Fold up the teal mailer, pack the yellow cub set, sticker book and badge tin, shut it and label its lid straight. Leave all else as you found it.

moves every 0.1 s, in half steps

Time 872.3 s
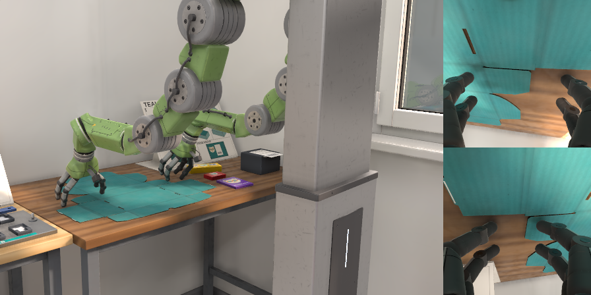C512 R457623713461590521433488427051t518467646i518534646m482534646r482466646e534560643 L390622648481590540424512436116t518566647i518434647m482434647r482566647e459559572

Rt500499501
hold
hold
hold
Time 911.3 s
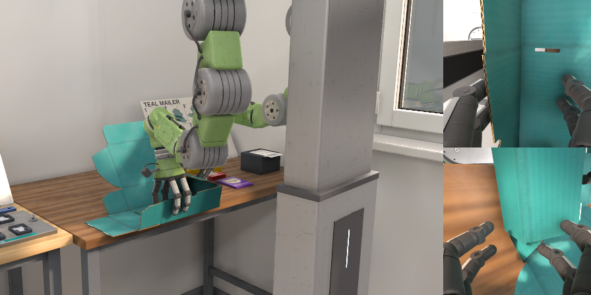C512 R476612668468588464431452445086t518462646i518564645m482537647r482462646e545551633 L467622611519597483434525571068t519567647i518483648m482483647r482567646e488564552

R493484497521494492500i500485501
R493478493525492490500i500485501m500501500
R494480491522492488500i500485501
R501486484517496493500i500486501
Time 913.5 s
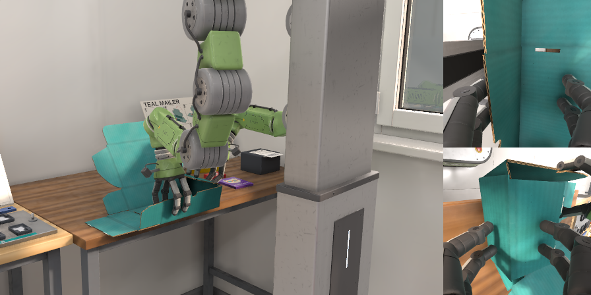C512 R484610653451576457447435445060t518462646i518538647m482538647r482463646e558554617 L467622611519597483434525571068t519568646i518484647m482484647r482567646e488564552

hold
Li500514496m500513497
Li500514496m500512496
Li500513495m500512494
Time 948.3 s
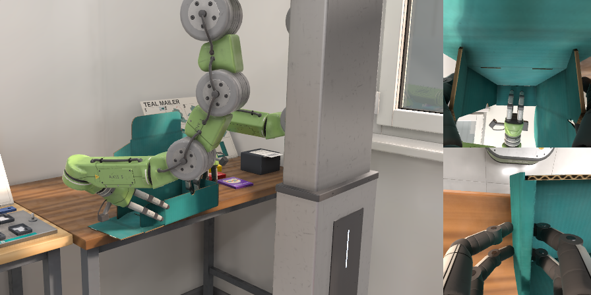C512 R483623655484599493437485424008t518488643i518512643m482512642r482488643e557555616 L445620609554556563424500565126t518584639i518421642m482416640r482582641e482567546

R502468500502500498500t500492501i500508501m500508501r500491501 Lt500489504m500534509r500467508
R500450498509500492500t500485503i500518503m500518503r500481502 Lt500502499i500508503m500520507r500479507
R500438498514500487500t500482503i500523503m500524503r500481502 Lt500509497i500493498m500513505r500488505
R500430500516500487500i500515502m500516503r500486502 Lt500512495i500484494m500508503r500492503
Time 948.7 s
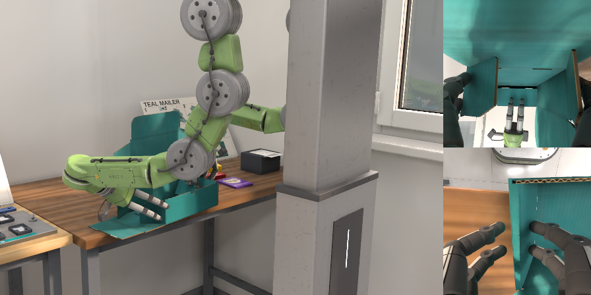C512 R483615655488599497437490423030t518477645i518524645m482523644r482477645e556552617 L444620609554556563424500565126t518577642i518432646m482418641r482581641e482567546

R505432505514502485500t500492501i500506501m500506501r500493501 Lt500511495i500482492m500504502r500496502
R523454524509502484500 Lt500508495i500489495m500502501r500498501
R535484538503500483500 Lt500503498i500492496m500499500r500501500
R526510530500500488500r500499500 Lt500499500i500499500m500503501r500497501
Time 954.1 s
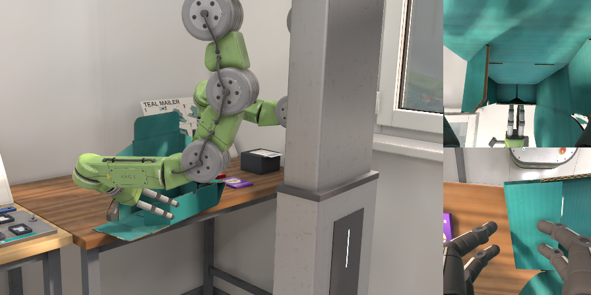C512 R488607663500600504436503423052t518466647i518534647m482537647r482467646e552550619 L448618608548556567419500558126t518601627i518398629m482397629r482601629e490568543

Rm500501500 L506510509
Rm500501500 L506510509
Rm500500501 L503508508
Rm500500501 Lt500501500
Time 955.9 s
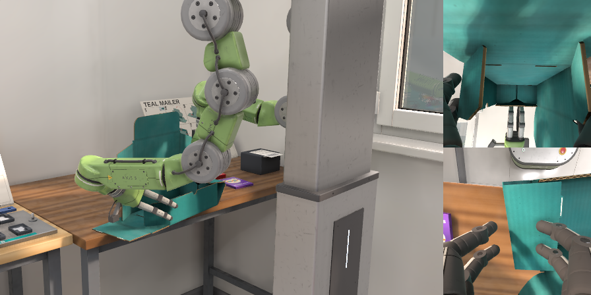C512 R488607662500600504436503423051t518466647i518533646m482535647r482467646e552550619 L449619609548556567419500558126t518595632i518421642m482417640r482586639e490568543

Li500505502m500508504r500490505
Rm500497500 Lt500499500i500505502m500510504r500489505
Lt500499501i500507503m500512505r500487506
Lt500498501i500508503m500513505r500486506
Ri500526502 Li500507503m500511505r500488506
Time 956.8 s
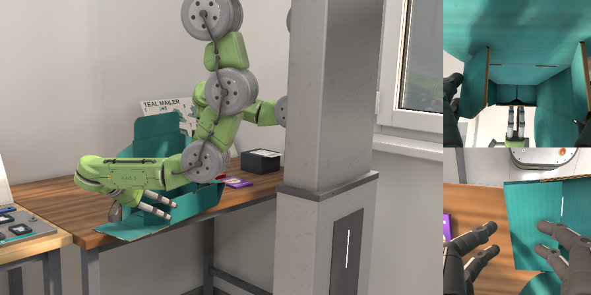C512 R488607662501600504436503423052t518466647i518534646m482532647r482467646e552550619 L449619609548556567419500559126t518595632i518422643m482417641r482586639e490568543

R502506500504500497500m500501500 Lt500499500i500508503m500512505r500486506
R500508500492498510500i500524502 Lm500513505r500485507
R500514500476494523500i500521501m500502500 Lt500495504i500507503m500512505r500487506
R502522500467492530500i500516500
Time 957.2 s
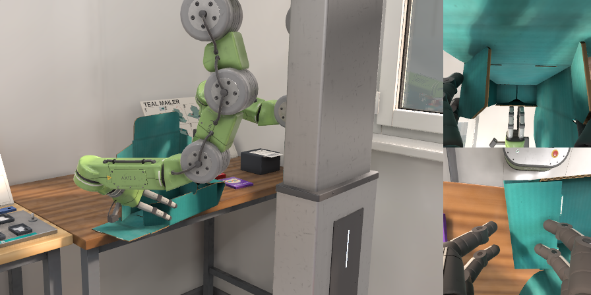C512 R488607663494600495438492422064t518466647i518547649m482533647r482466646e553550620 L449619609549556567419500559126t518593632i518423643m482418641r482585639e490568543

R502522500466492535500i500508500 Lr500487506
R500520500466492535500i500499500 Lt500501499i500504501m500509504r500490505
R500516500465492533500i500485499 Lt500504497i500501500m500505503r500493504
R500516500463494533500i500481498 Lt500505496i500498499m500503502r500495503
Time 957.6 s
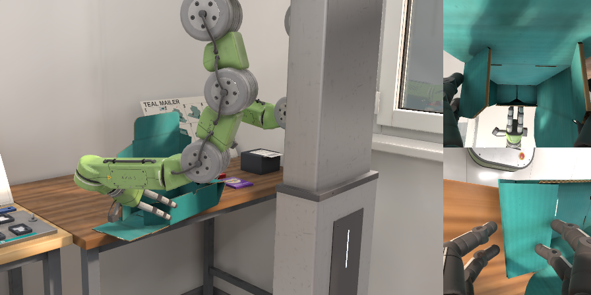C512 R487611662475592471447462424071t518466647i518553648m482533646r482466646e553551623 L449619609548556567419500559126t518591634i518423643m482418641r482585639e490568543

R498516498461496533500i500484498m500502500 Lt500504497i500497499m500502501r500496502
R497516496463498531500i500491499 Lt500501499
R495514493468498526500i500496500 Lt500497503i500505502m500509504r500490505
R494508489477498518500i500497500 Lt500494504i500509503m500513505r500487506
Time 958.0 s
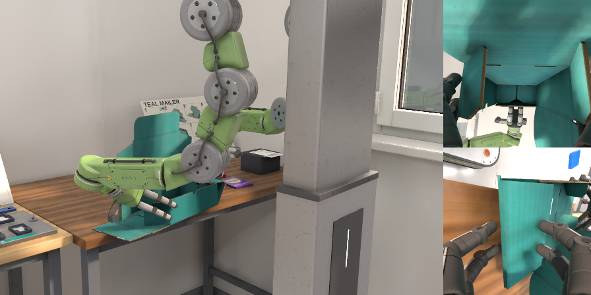C512 R486614661457573447461432438054t518466647i518536647m482535647r482466646e551553630 L449619609548556567419500558126t518595631i518420642m482416640r482586639e490568543

R491504483i500497500m500499500 Lr500487506
R490498479507502495500 Lt500498501m500513505r500486506
R488492478522502484500i500499500 Lt500502499i500503502m500508504r500491505
R488490478530502476500 Lt500504497i500500501m500505503r500493504
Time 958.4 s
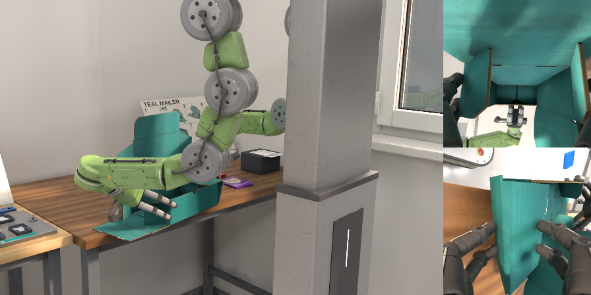C512 R483614657456573447461432438052t518466647i518534647m482534647r482465646e552553627 L449619609548556567419500559126t518591634i518423643m482418641r482585639e490568543

R488492478534502474500 Lt500503498i500499500m500504502r500495503
R488496478532502476500 Lr500494503
R486500480529502479500 Lt500497502i500506502m500511505r500488505
R491502485518502487500r500503500 Lt500496503i500508503m500512506r500487506
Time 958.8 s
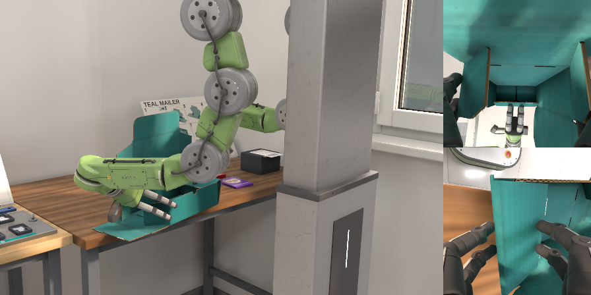C512 R481613654469588464451453427053t518464647i518534647m482534647r482463647e554552620 L449619609548556567419500559126t518594632i518421643m482416640r482586639e490568543

Rt500504500i500497500m500496500r500505500 Lm500513506
R499500496t500510498i500490498m500489498r500513498 Lt500498501r500487506
R499500496500500500500t500517496i500480495m500480495r500523495 Lt500501499i500505502m500510504r500490505
Rt500521495i500475493m500477493r500529493 Lt500504498i500501501m500507503r500493504
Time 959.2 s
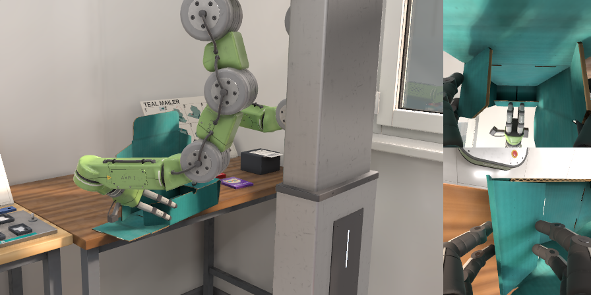C512 R480614653473591470449460424052t518463647i518532646m482529646r482463647e554552620 L449619609549556567419500559126t518590635i518423643m482417641r482585639e490568543

Rt500517497i500482496m500485496r500523495 Lt500505497i500499499m500504502r500495503
Rt500510498i500492498m500495499r500515497 Lt500503498i500501500m500506503r500492504
Rt500506499i500498500m500501501r500508499 Lt500498501i500507502m500511505r500487506
Rt500505499i500499500m500502501r500507499 Lt500495503i500508503m500513505
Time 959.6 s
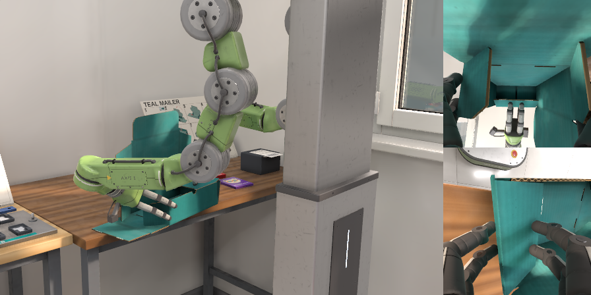C512 R480614653472591470448459425045t518466646i518527645m482524645r482466646e554552620 L449619609548556567419500558126t518594632i518422643m482416640r482585639e490568543

Rt500503499i500501500m500504501r500505499 Lr500487506
Rt500502500i500502501m500505501r500503499 Lt500499500i500505502m500509504r500490505
Ri500503501r500503500 Lt500503498i500502501m500507503r500492504
Rt500502500i500503501m500503501r500502500 Lt500504497i500500501m500505502r500493503
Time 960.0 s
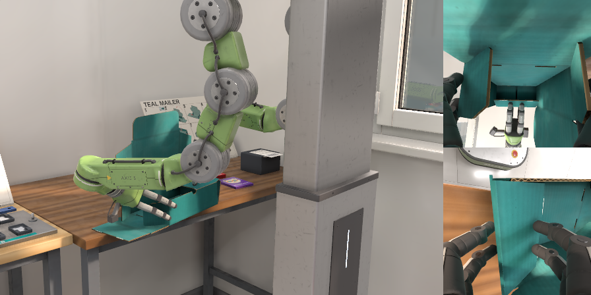C512 R480614653473591470448460424049t518464647i518529646m482529646r482464646e554552620 L449619609548556567419500559126t518592633i518422643m482417640r482585639e490568543

Ri500503501m500502501 L504500501t500502499m500505503r500494503
Rm500502500 Lt500499501i500503501m500508504r500492504
Ri500499500m500500499r500504500 Lt500496503i500508503m500511506r500488506
Rt500505499i500496499m500498499r500507499 Lt500496503m500512506
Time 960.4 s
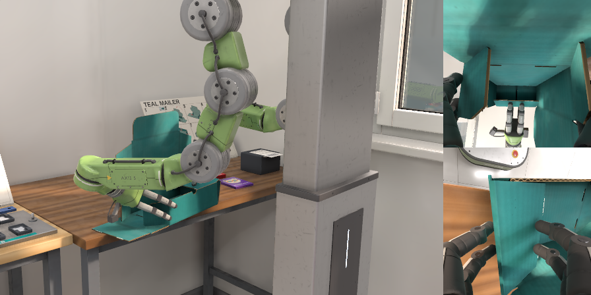C512 R480614653473592470448460424052t518464647i518532647m482531646r482463647e554552620 L449619609548556567419500559126t518592633i518422643m482417640r482585639e490568543

Rt500507499i500494499m500495499r500509499 Lr500487507
R500500498i500493498m500495499r500510498 Lm500513505
Ri500495499m500497500r500509499 Lt500501499i500505502m500510504r500488506
R500500498496500503500t500504499i500497499m500499500r500506499 Lt500504497i500501500m500506502r500492504
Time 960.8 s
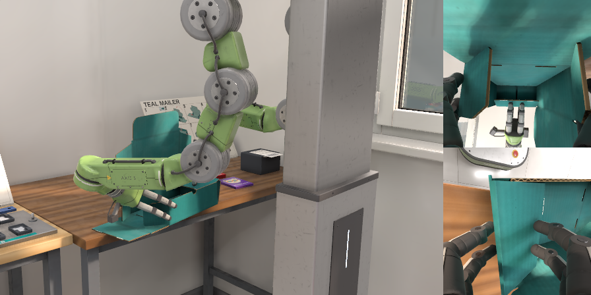C512 R480614653473592470448460424049t518464647i518530646m482527645r482464646e554552620 L449619609548556567419500559126t518590635i518423644m482418641r482586639e490568543

R504498501492500510500t500501500i500499500m500501500r500501500 Li500499499m500503502r500494503
R507496505486498515500t500499500i500501500m500502500r500499500 Lt500503498i500497499m500502501r500496502
R505496503484498515500t500498500i500503500m500503500r500498500 Lt500499501i500503502m500508504r500490505
R502496502486498513500t500497500i500504500m500504500r500497500 Lt500496503i500508503m500513506r500487506
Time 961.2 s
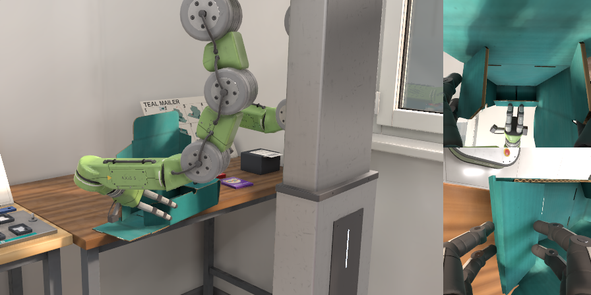C512 R481613654466587463452450427051t518463647i518530646m482528645r482462647e554552621 L449619609548556567419500558126t518594632i518420643m482416640r482586639e490568543

R500496498491498508500t500497500i500504500m500504500r500498500
R497498494r500499500 Lr500486506
R497498492498500500500 Lt500499500m500512505r500487506
Lt500503498i500502501m500507503r500491505
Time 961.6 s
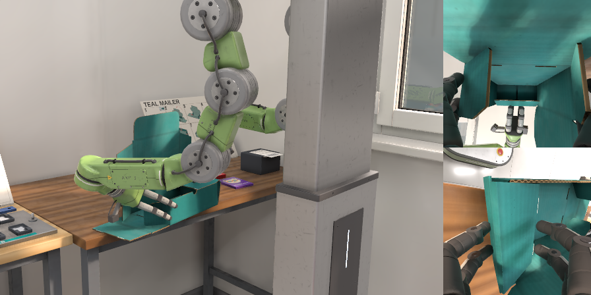C512 R480613653464584459455446429059t518458647i518533646m482532645r482458647e554552621 L449619609548556567419500558126t518590635i518423643m482417641r482585639e490568543

R499500494i500499501m500499501 Lt500505497i500499500m500505502r500493504
Rt500507499i500492499m500493499r500510499 Lt500504498i500497499m500503502r500496503
Rt500513498i500484497m500485497r500518498 Lt500503498i500497498m500502501r500496502
Rt500517498i500480495m500481496r500524497 Lt500498501i500503501m500507503r500491504
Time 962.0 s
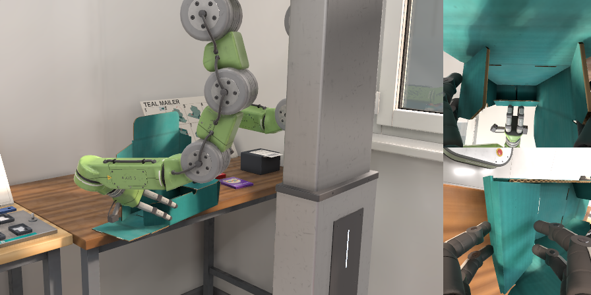C512 R480613653464584459454446429050t518461646i518527645m482526645r482461646e554552621 L449619609548556567419500558126t518595632i518420642m482416640r482587639e490568543

R500498498t500509499i500491498m500491498r500514498 Lt500495502i500509503m500513505r500486506
Ri500499501m500499501r500508499 Lt500495503m500513506
Rt500502500i500504502m500505502r500504500 Lm500513506r500486506
Ri500504502 Lt500500501r500487506
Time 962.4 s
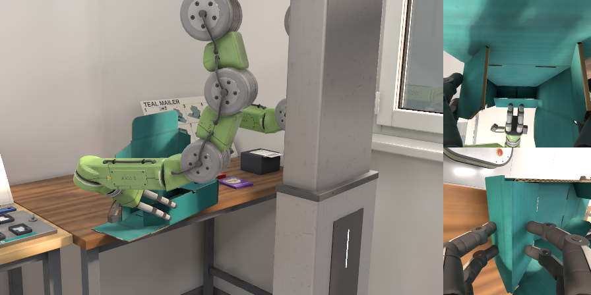C512 R480613653464584459454446429038t518466646i518521645m482519644r482466646e554552621 L449619609548556567419500558126t518590634i518422643m482417640r482586639e490568543

Rt500501500i500504501m500505501r500502500 Lt500501500i500506503m500510505r500488506
R499500496500500500500t500500501i500504501m500505501r500501500 Lt500502499i500503501m500507503r500492504
R500502498504500497500r500501500 Lt500500499i500501501m500502502r500497502
R500504500506500497500t500501500i500503500m500504501r500501500 Lt500499500i500499500m500500499r500501500
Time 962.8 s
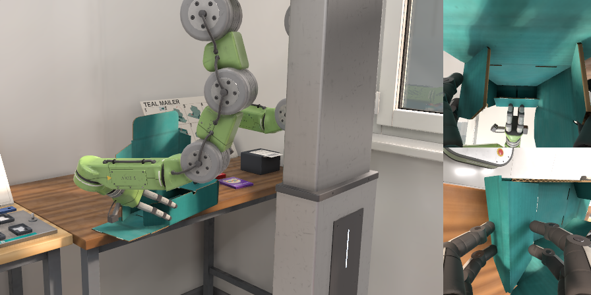C512 R480613653465585460454447429045t518464647i518525646m482524645r482463646e554552621 L449619609548556567419500559126t518592634i518422643m482417640r482586638e490568543

R498502498508500497500r500501500 Lt500500499i500499500m500499499r500501499
R497498494507500495500t500501499i500502500 Lt500502499i500498500m500499499r500501499
R497498492507500495500 Lt500502498m500498499r500501499
R497498492507502495500t500501500m500501501r500501500 Lt500502499
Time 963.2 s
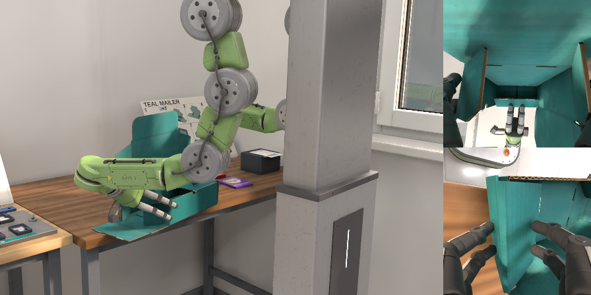C512 R480613653468588465452453426048t518463646i518527646m482526646r482462646e554552620 L449619609548556567419500558126t518593632i518419643m482414639r482589637e490568543

R497500492507502495500 Lt500501499
R497500492508500497500 Lm500501500r500499500
R499500494506500497500i500501501
Lm500502501r500498501
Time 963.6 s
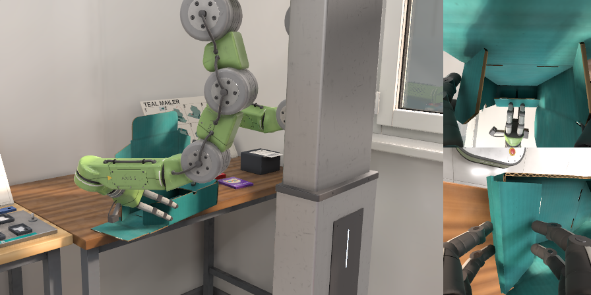C512 R479613652471591470450458424050t518462647i518527646m482527647r482461647e555552619 L449619609548556567419500558126t518594631i518419643m482412637r482590636e490568543

Lt500501500i500505502m500503502
R500500498t500502500 Lt500498502i500510504m500508504r500493504
Rt500504500i500497499m500498499r500506500 Lm500507504
R499506496500500500500t500512498i500487496m500487496r500516497 Li500507503
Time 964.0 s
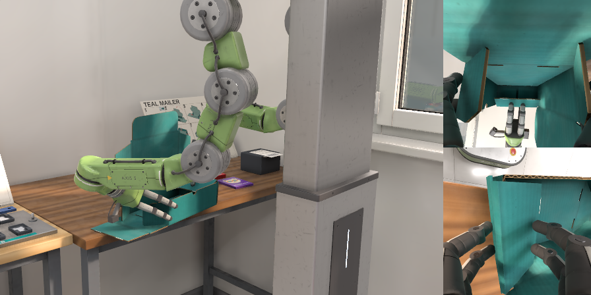C512 R479613652471591470450459424051t518461647i518528647m482527647r482461647e554552619 L449619609548556567419500558126t518594632i518421644m482415639r482589636e490568543

R499510496502500500500t500516497i500482494m500482494r500522496 Lm500502501
R499512496502500500500t500517497i500483495m500483495r500523496 Li500507503
R500510498502500500500t500517497i500486496m500487496r500523495 Lt500501500i500506502m500499500r500495503
R500516498504500497500t500516497i500488497m500490497r500523495 Lt500502499i500504502m500498499r500497502
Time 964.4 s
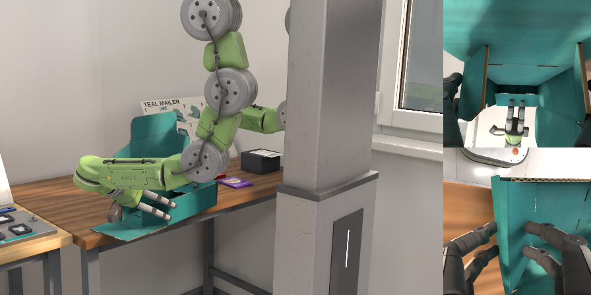C512 R479615652472592471450460423032t518469646i518517643m482514643r482468646e554553619 L449619609548556567419500558126t518592633i518422644m482417640r482589636e490568543

R500524498504500497500m500488497 Li500503502m500497499r500498502
R502528498505502495500i500486496m500488496r500520495 Lt500502498i500500501m500499499r500498501
R502530500505502495500 Li500499500r500498502
R502534500507502493500 Lt500502499i500499499m500499499r500498502
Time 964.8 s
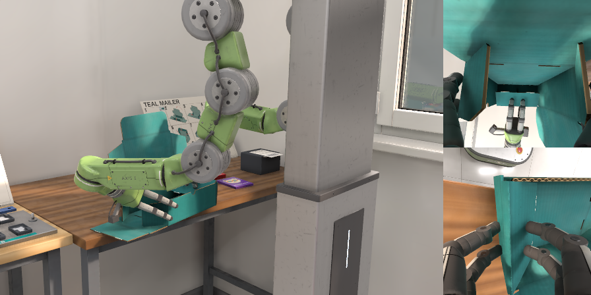C512 R479616653473593475449464422030t518473646i518519644m482516643r482472646e554553619 L449619609548556567419501558126t518595631i518421644m482415639r482591635e490568543

R504536501509502492500 Lm500498499r500498502
R505532503511500492500i500485495m500487496 Lt500499501i500503500m500501501r500492504
R503516504511500492500t500511498i500489497m500488497r500515497 Lt500495503i500507503m500507504r500487507
R505514503511502492500t500511497i500489497m500488497r500514497 Lr500489506
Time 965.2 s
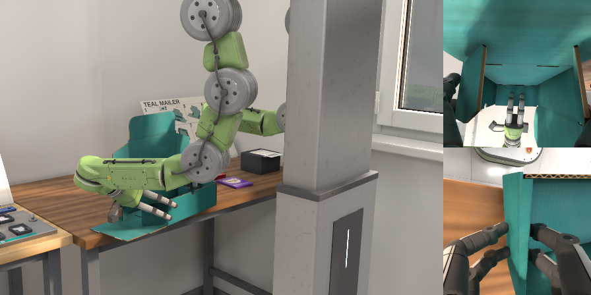C512 R480620654478596482446473420007t518484643i518507641m482507641r482485641e554554619 L449619609548556568418500558126t518595631i518419642m482414638r482591635e490568543

R507514503511500492500i500488497m500487496r500514497 Lt500497502i500508504
R509516503509500492500t500509497i500486495m500484493r500514496
R509518505509500492500i500484492m500482491r500514495 Lt500502499i500505502m500502501r500493504
R509518506505500493500t500509496i500482491m500480490r500515495 Li500502501m500499500r500495504
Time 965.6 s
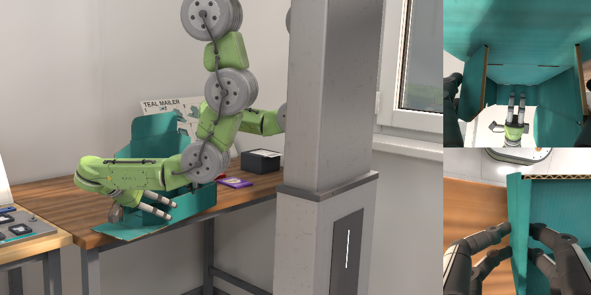C512 R480620655482598488445480419004t518487643i518507643m482507643r482487642e554554618 L449619609548556568418500558126t518592633i518421644m482417640r482590636e490568543

R511518506t500509496i500481490m500479489r500515494 Lt500503498i500501500m500498499r500496502
R511518506t500510495i500480489r500518492 Li500502501m500498499r500499501
R509518505499500496500 Li500501501m500498499
R509518503501502496500 Li500501500r500502499
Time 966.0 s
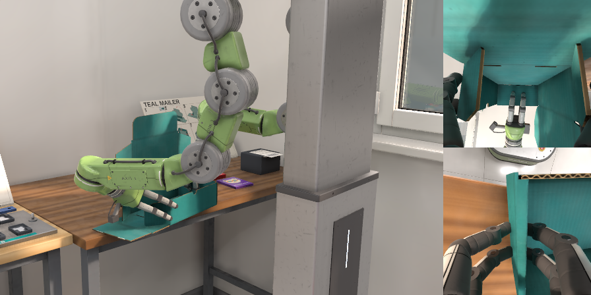C512 R481621656483598490445482419004t518487643i518507642m482507642r482488642e554554618 L449619609548556567419500558126t518595631i518421643m482414639r482588637e490568543

R508518501501502496500 Lm500499499
R508518501501500496500 Li500500499m500499499
R508516501
Lt500499501i500502501m500501501r500498501
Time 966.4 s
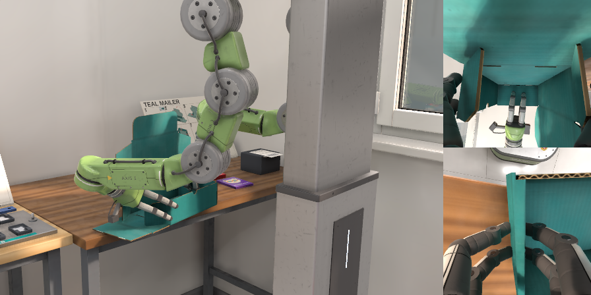C512 R481621656484598492444485419004t518487643i518507642m482507642r482488642e554554618 L449619609548556567419500558126t518596631i518420643m482413638r482590636e490568543

R509514503 Lt500497502i500506503m500505503r500495503
Lt500496503i500509504m500507504r500493504
R508512501 Lt500498502i500507504m500505503r500496503
Lt500500501i500504502m500502501r500498501
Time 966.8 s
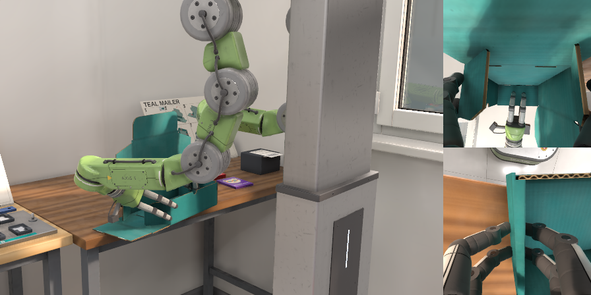C512 R481621656484598492444485419004t518487643i518507642m482507642r482488642e554554618 L449619609548556567419500559126t518593633i518423644m482416640r482587638e490568543

Lt500502499i500502501m500501500r500499501
Lt500502498m500500499r500499500
Li500501500
Lt500501499m500499500r500500499
Li500501500r500501499
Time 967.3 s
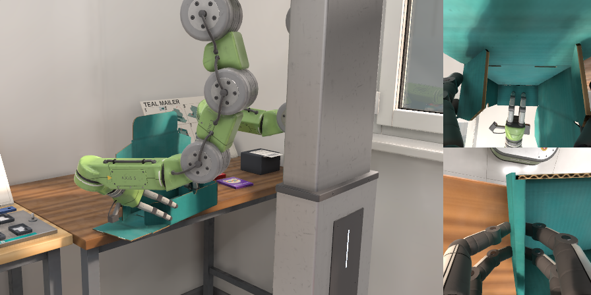C512 R481621656484598492444485419004t518487643i518507642m482507642r482488642e554554618 L449619609548556567419500559126t518595632i518421644m482414639r482588637e490568543

L500498500i500500501
L497494492500498500500r500501500
L491488485
L488484480500498500500t500499501i500499499m500498498r500501500
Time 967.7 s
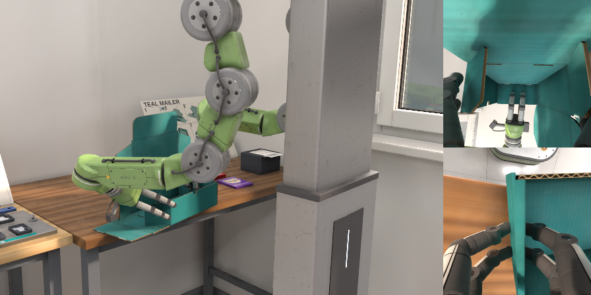C512 R481621656484598492444485419004t518487643i518507642m482507642r482488642e554554618 L448618607548556568418500558126t518595631i518421644m482414639r482589636e490568543

L486480476500498500500t500496504i500488491m500495496r500502499
L478472467
L478472467
L489484482
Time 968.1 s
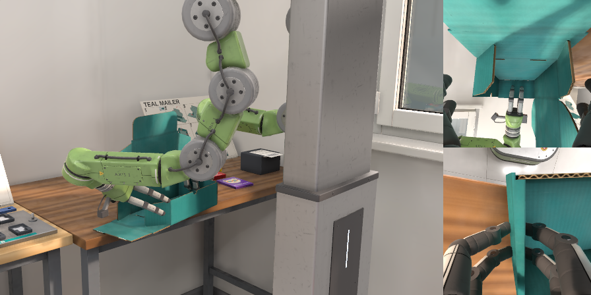C512 R481621656484598492444485419004t518487643i518507642m482507642r482488642e554554618 L443613600547556568418500557126t518592635i518410636m482409635r482591636e489567543

hold
hold
R502500502500500500500
hold
hold
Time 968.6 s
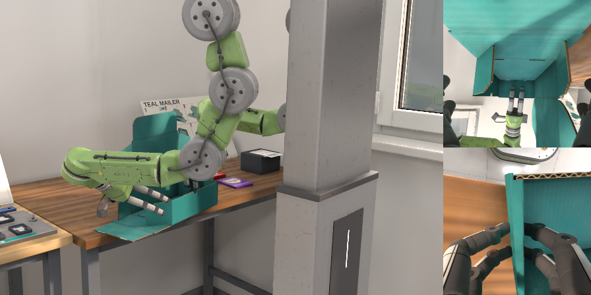C512 R481620656484598493444485418004t518486643i518506642m482507642r482487642e554554618 L443613600547556568418500557126t518591635i518409635m482409635r482591636e489567543

Rt500512495i500482491
hold
R504504497 L501498496
R506508497498500498500 L497494492500498500500
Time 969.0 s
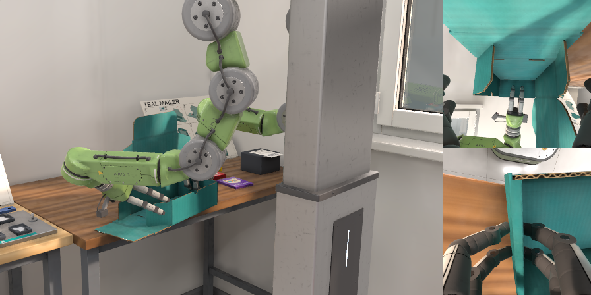C512 R481620656484598493444485418004t518486643i518506642m482507642r482487642e554554618 L443612600547556568418500557126t518591635i518409635m482409635r482591636e489567543

R508512497495500497500 L491488485
L480476469
R507512495 L475470462
L483478475
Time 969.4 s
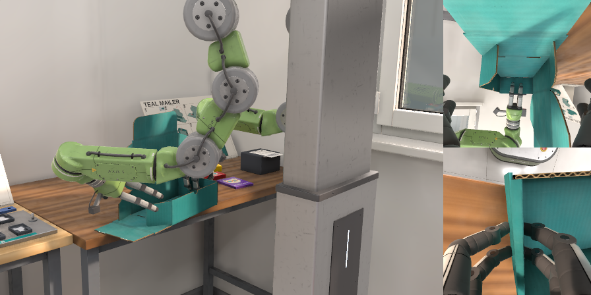C512 R481620656485598492444484419004t518486643i518506642m482507642r482487642e554554619 L439608594546556569417500556126t518591635i518409635m482409635r482591636e486565543

L497492492500500500500
hold
hold
L538482497486508488500t500494504i500504503m500503503r500496503
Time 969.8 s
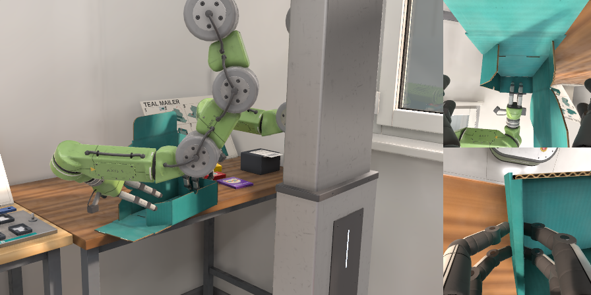C512 R481620656485598492444484419004t518486643i518506642m482507642r482487642e554554618 L440607594547556568418501557126t518591635i518409635m482409635r482591636e486565543

L573466501472516479500t500489508i500509507m500509507r500490507
Rt500513494m500481490r500519491 L585462530469518477500t500487509i500512508m500511508r500488508
L578468563478514482500t500490507i500512508m500513508r500488508
L576478582488508488500t500492503i500513505m500513506r500488505
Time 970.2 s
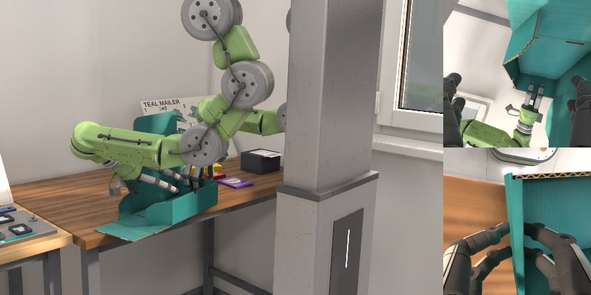C512 R481620656485598492444484419004t518486643i518506642m482507642r482487642e554554619 L456600602562560551426524563126t518578645i518421644m482420643r482579644e489559543

L576486584495504495500t500501499i500502501m500502501r500499501
L583494577498502498500t500501498i500503501m500503501r500497501
L589498565t500501500i500498500m500499500r500502500
L598506548
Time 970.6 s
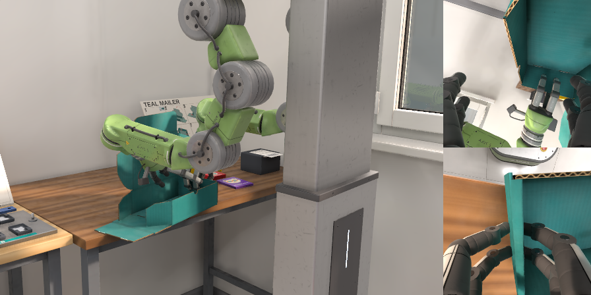C512 R481620656485598492444484419004t518486643i518506642m482507642r482487642e554554618 L474599617564560548427526563126t518577644i518424645m482424645r482576645e495562541

L605514532
L606518526
L600518527
L583516534
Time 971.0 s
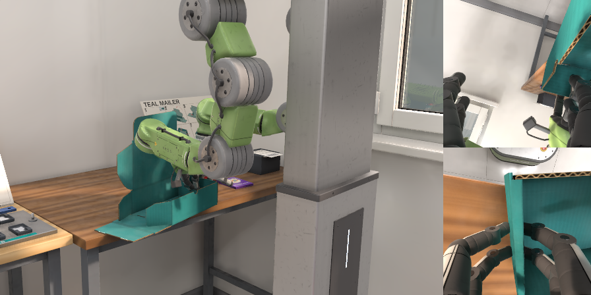C512 R481620656485598492444484419004t518486643i518506642m482507642r482487642e554554618 L495603623564560548427526563126t518577645i518424645m482424645r482577645e501563532

L562512540
L534506529
L512502512
hold
